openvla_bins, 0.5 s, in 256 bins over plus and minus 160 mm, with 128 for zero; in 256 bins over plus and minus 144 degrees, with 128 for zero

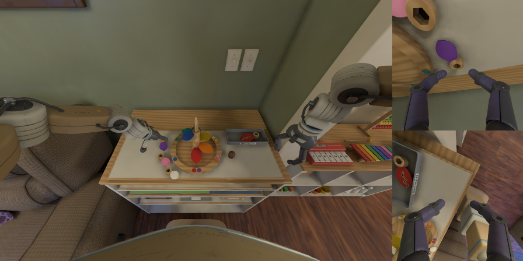R 352 95 525, 0 66 75, 36 70 -62, 50, tips 0 -34 146, 0 33 147. L -200 40 717, 13 20 97, -97 -19 17, 43, tips 0 30 146, 0 -29 147. Base. Head 0 49. Camera 634, 0 -66 -75

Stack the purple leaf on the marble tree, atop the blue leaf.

128 128 128 128 128 128 101 128 128 128 128 128 128 132 137 154 128 128 128 53 128 119 128 128 138 128 128 128 128 128 128
